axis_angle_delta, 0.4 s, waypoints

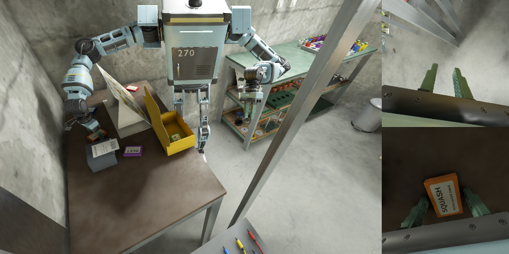R 389 -574 16, -9 6 -99, -61 -79 0, 73. L 464 238 152, 53 -8 -84, -82 -30 -48, 32. Base. Camera 1105 -139 719, -72 9 -69, 11 99 2

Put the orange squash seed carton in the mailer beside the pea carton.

right position: 0.0 -0.1 0.0; gripper: 6.7
left position: 0.0 0.0 0.0
base: 0.0 0.0 0.0
